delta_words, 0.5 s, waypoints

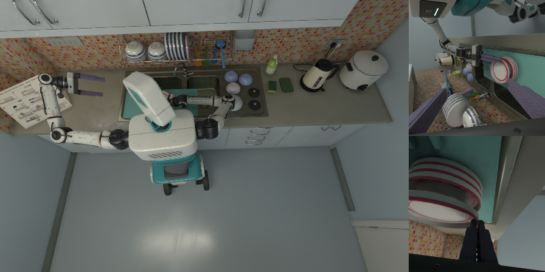R -371 1256 765, -82 57 13, -16 -1 -99, 3. L -629 952 722, 84 50 18, -49 86 -11, 128. Base. Camera 1350, -2 92 39, 100 2 0

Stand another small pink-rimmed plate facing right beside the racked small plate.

R right 67 up 163 away 60 tipnear 6 cw 18 tipleft 26 close 3 L right 0 B500500500
